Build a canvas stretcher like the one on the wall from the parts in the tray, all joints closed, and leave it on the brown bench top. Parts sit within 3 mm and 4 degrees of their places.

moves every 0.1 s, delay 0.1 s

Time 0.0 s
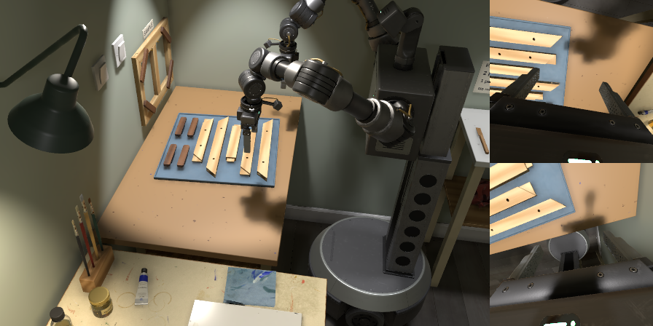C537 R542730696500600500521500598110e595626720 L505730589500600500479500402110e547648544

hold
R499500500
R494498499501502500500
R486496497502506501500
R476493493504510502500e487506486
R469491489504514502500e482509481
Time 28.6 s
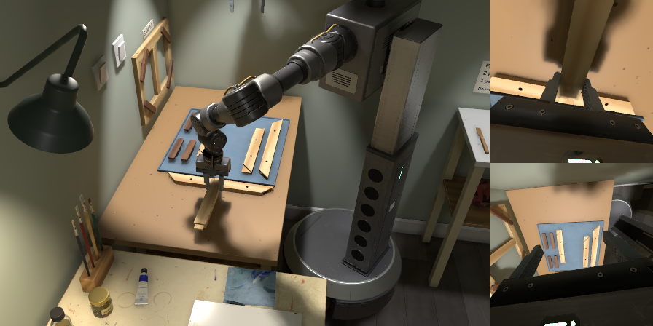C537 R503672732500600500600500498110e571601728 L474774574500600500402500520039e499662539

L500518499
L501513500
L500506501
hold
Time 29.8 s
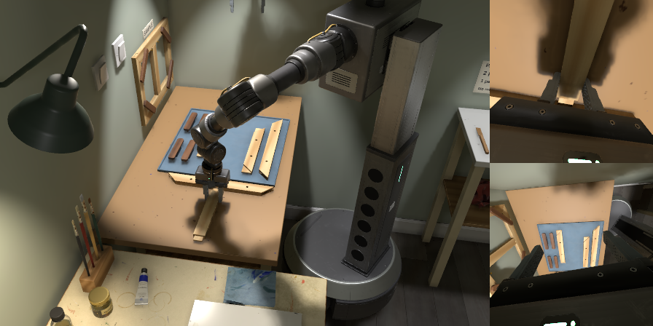C537 R503672732500600500600500498110e571601728 L473782573500600500402500520039e497664542

L502501511
L503500514
L502500512
L502500508
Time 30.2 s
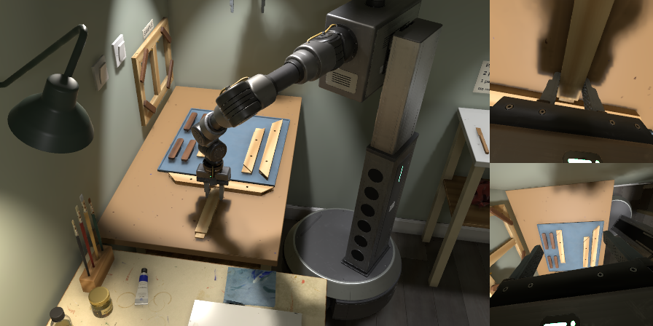C537 R503672732500600500600500498110e571602728 L474782577500600500402500519039e495665543

L501500504
hold
hold
L500500500500500500511
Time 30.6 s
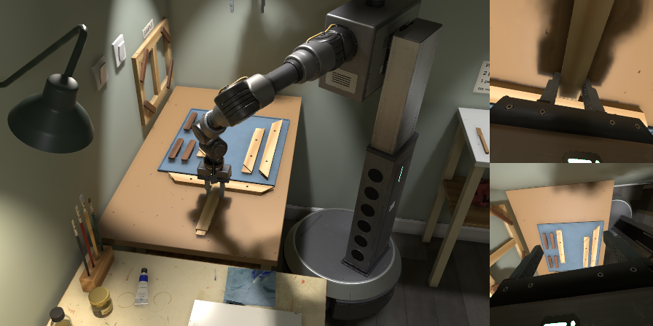C537 R503672732500600500600500498110e571601728 L474782579500600500402500519039e494665544

hold
hold
hold
L501499500
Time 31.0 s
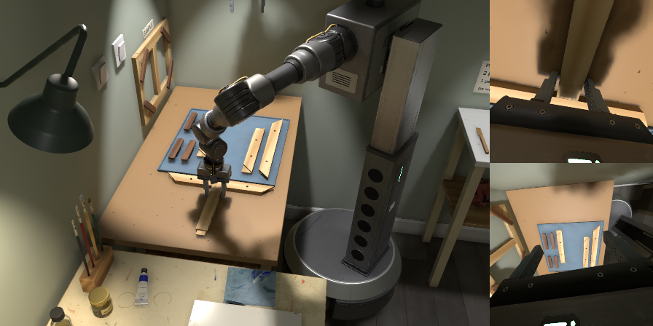C537 R503672732500600500600500498110e571601728 L474782579500600500402500519050e494665544

L501497500
L500492500
L500482501
L502473503
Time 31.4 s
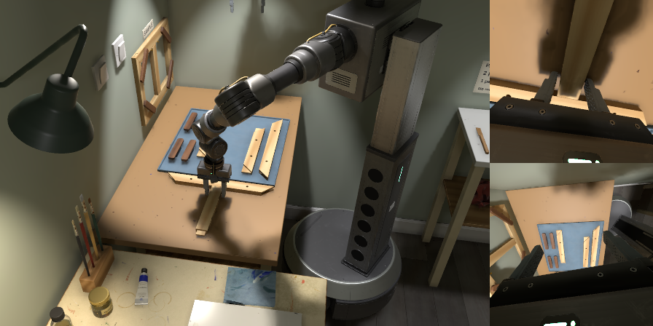C537 R503672732500600500600500498110e571601728 L474779579500600500402500519050e496664542

L508470511
L514472520
L523482533
L530491544
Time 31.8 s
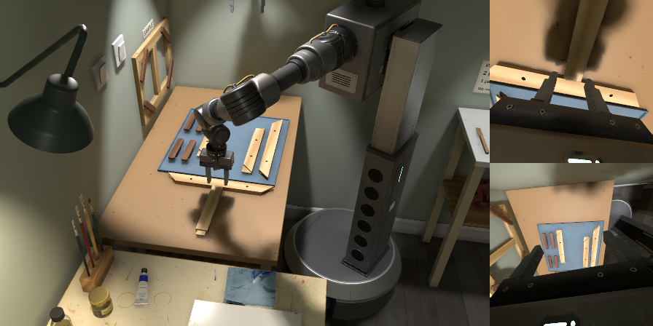C537 R503672732500600500600500498110e571602728 L479767585500600500402500519050e497662541

L534497550
L535499553e465508543
L536500553e463511553
L535500552e464513562
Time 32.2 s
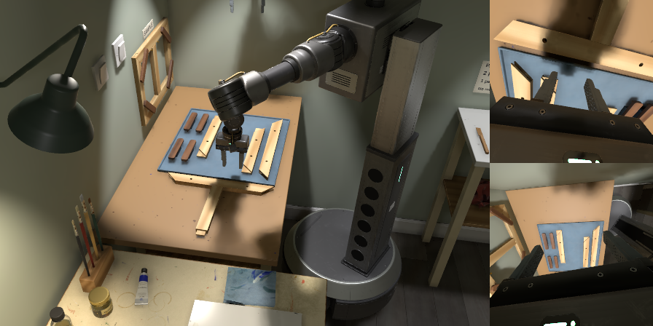C537 R503672732500600500600500498110e571602727 L493766607500600500402500519050e484666558

L538501552
L537501552
L537503553
L536505553e489517594
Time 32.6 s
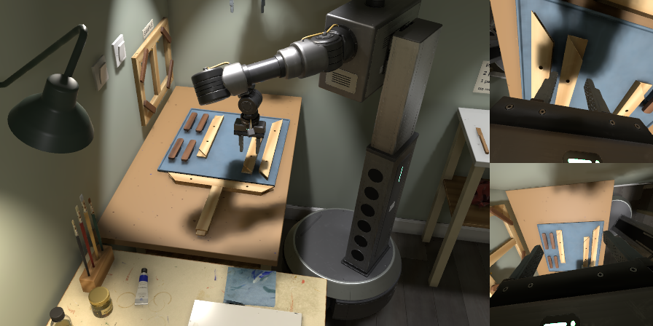C537 R503672732500600500600500498110e571602727 L509766629500600500402500520050e471674593

L537507552e498514595
L535507549e507505592
L530506542e512501576
L523504533e514502555
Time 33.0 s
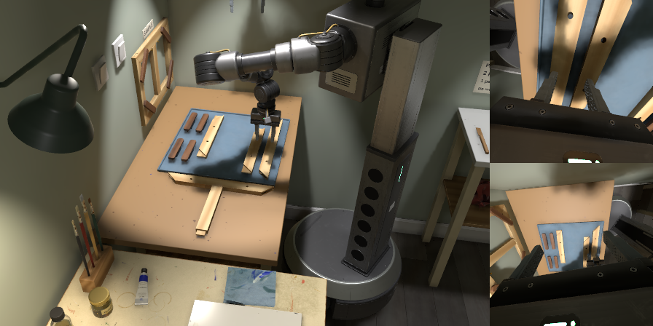C537 R503672732500600500600500498110e571602727 L524769651500600500402500519050e473677632

L514503519
L506501508
L502500502
L500500501501501500500
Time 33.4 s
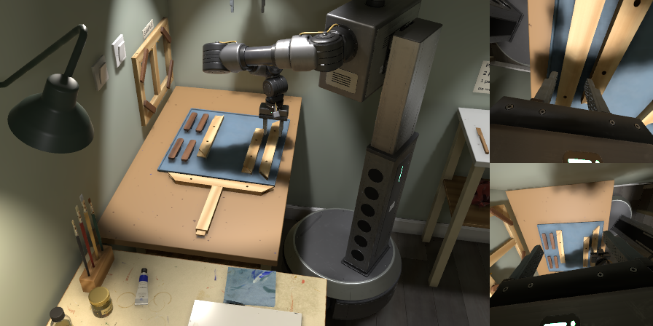C537 R503672732500600500600500498110e571602727 L529770659500600500402500519050e476678640

L500500500
hold
hold
L500502500
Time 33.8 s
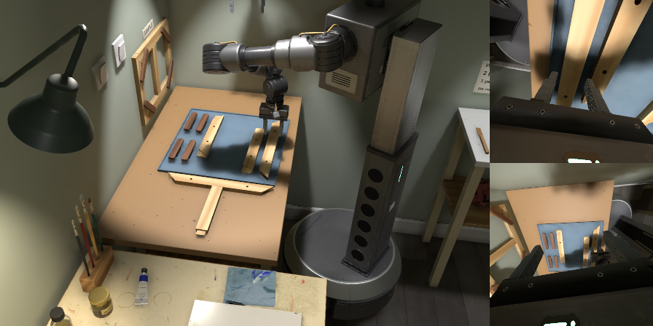C537 R503672732500600500600500498110e571602727 L529770659500600501402500520050e476678639

L500504500
L501510501499500500500
L501516501
L501519500
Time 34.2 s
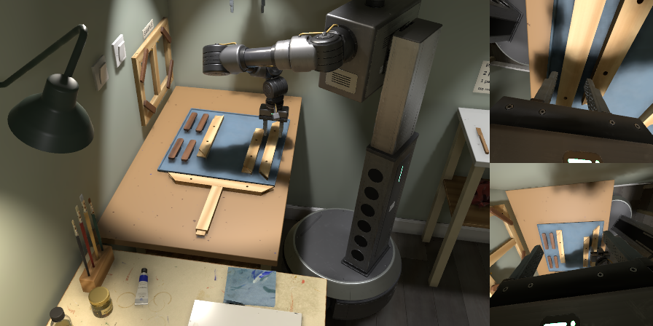C537 R503672732500600500600500498110e571602727 L529774659500600500402500520050e477682639

L500517500
L500512500
L500506500
L500503500
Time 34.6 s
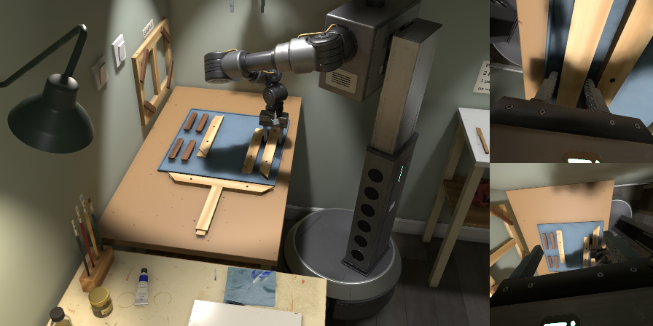C537 R503672732500600500600500498110e571602727 L529780659500600500402500520050e478687637

hold
hold
L500499500500500500460
L500499500500500500460
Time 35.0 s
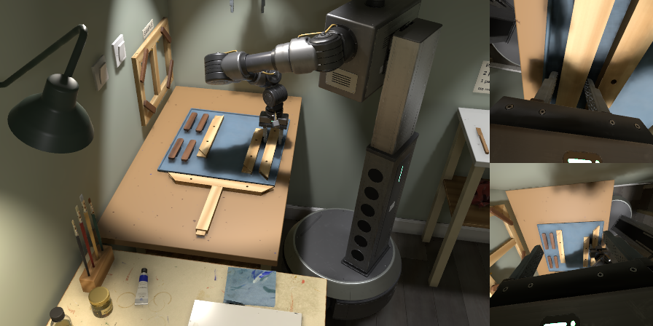C537 R503672732500600500600500498110e571602727 L529781659500600500402500520050e478687637

L500500500500500500460
L501500500500500500490
L501500500500500500490
L500500500500500500490
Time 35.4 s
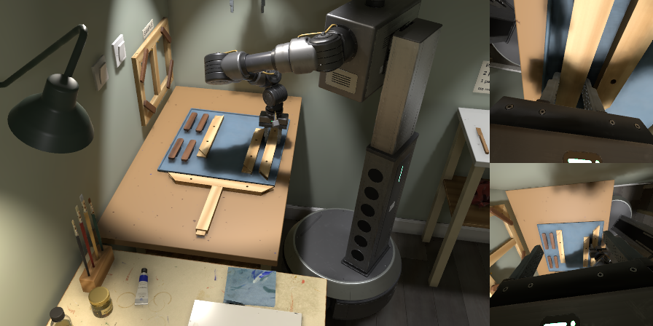C537 R503672732500600500600500498110e571602727 L529780659500600500402500520039e478687637

L500500500
hold
hold
hold
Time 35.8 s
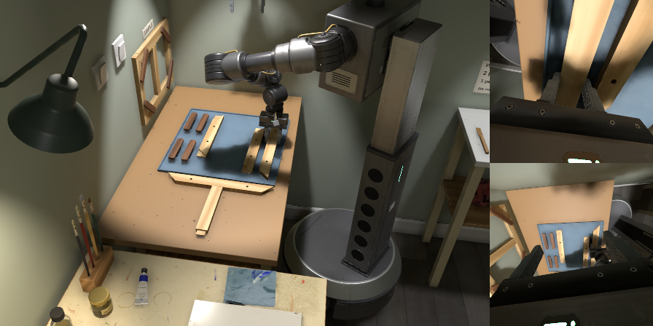C537 R503672732500600500600500498110e571602727 L529780659500600500402500520039e478687637

hold
L500497500
L500492500
L499482499
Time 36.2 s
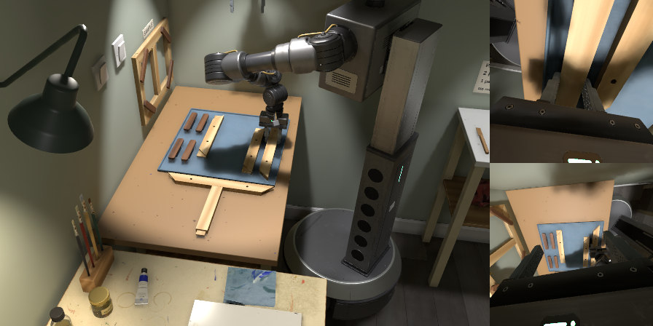C537 R503672732500600500600500498110e571602727 L529780659500600500402500520039e477686637

L498473497500501500500
L492471489500504500500
L485474478499508500500e485474475
L475484465499513500500e483480450
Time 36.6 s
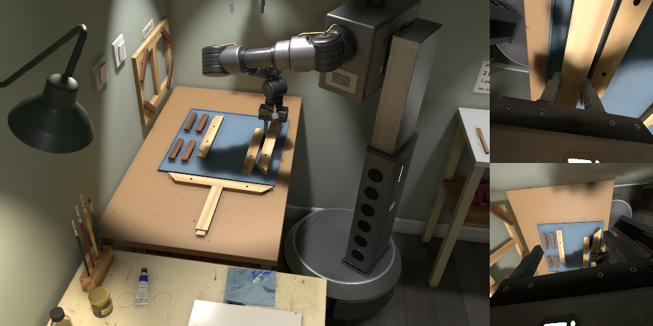C537 R503672733500600500600500498110e571602727 L526769656500600500403500524039e473676633

L469493454500516500500e485487425
L467498448500517500500e492491411
L467500446500518500500e502490405
L469500446499519500500
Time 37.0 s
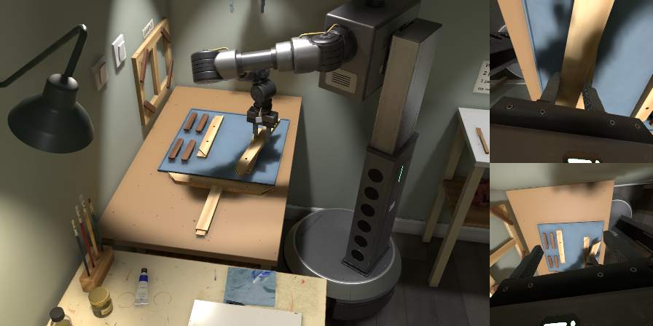C537 R502672732500600500600500498110e571602728 L513766636500600500412500547039e470671596

L469499445499519501500
L471499446500518501500
L473500444500518501500
L474500442499519501500
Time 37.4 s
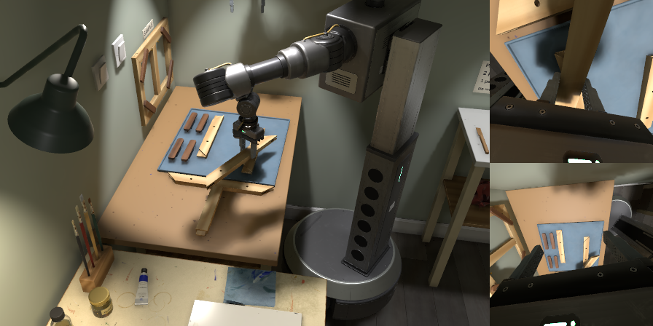C537 R503672732500600500600500498110e571602727 L501766612500600500428500569039e483666559

L474499442499519500500
L476499443499519500500
L478499443500519501500
L480499441500519501500
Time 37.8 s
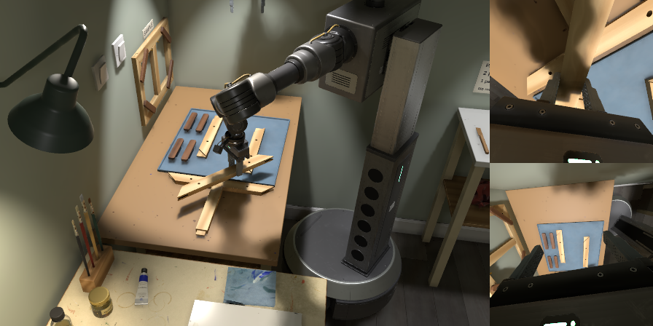C537 R503672732500600500600500498110e571602727 L490766587500600500450500587039e502661536

L481499441499519501500e538494472
L482500441499519501500e533497479
L483500441500519500500e528497483
L485499440500519500500e522495487
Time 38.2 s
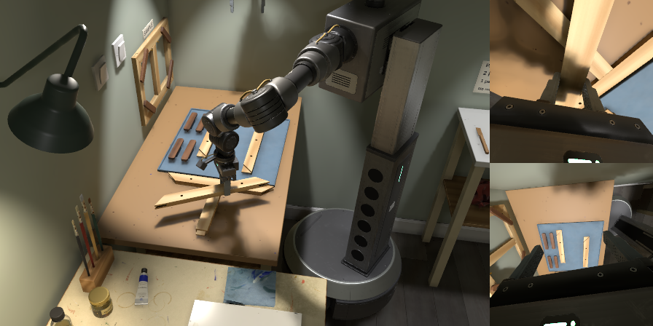C537 R503672732500600500600500498110e571602727 L482766562500600500476500597039e517659526

L486500439499519501500e517495492
L488503439499519501500e510496495
L490507442499518500500e501498499
L492514449499515501500e495501503
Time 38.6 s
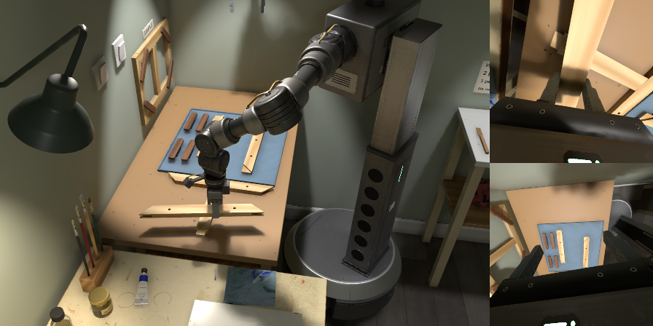C537 R503672732500600500600500498110e571602728 L476767535500600500504500600039e521657524

L493520462500512501500
L496523477500508501500
L498524490e481504512
L500520498499501500500e481504512
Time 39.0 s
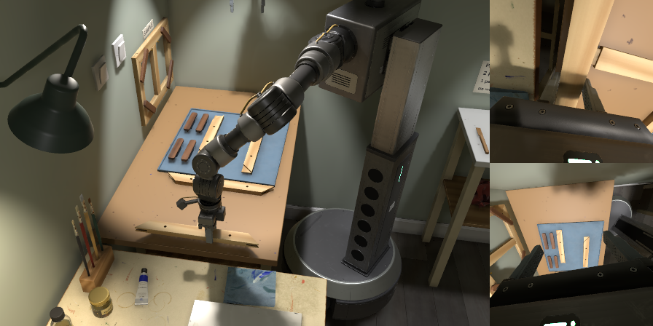C537 R503672732500600500600500498110e571602727 L474776520500600501519500598039e514659528

L501514500e486504509
L501508501e492502505
Le496500502
hold
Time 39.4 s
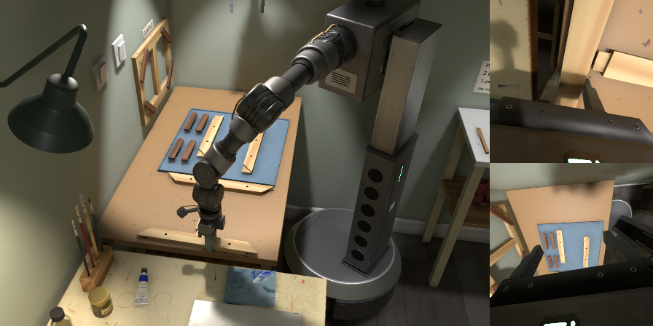C537 R503672732500600500600500498110e571602728 L474782520500600500520500598039e510660530

hold
hold
hold
L500500501
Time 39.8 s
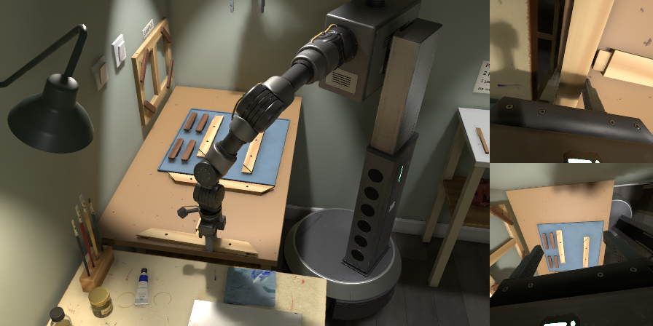C537 R503672732500600500600500498110e571602728 L474782520500600500520500598039e510660530

L500500503
L501500506e496497502
L502500510
L503500513
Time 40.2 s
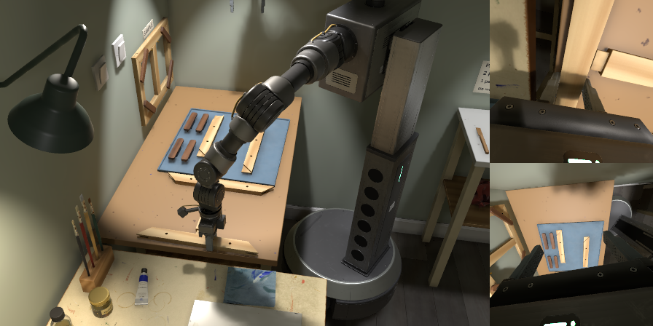C537 R503672732500600500600500498110e571601728 L474782522500600500520500598039e509659531

L503500513
L502500508
L501499504
hold
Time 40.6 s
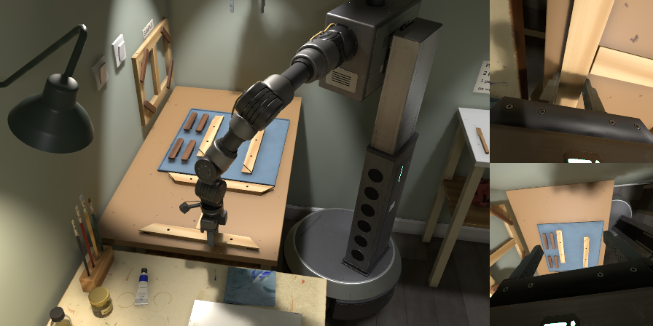C537 R503672732500600500600500498110e571601728 L475782526500600500520500598039e509659531

hold
hold
L500500500500500500510
L500500500500500500507
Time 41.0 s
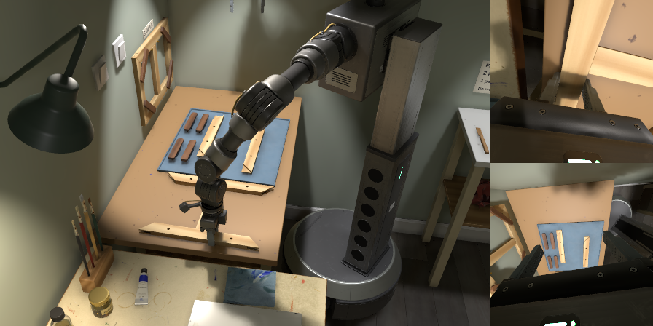C537 R503672732500600500600500498110e571601728 L475782526500600500520500598039e509659531

hold
hold
L501498500
L501495500
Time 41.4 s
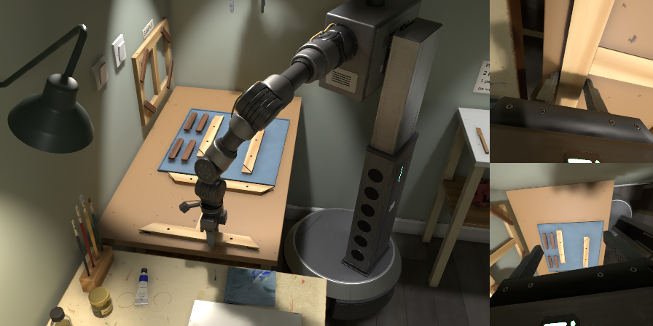C537 R503672732500600500600500498110e571601728 L475782526500600500520500598046e510659531

L500487501
Re501500500 L500477502e512488492
L503471507500497500504
L506470517500493500500
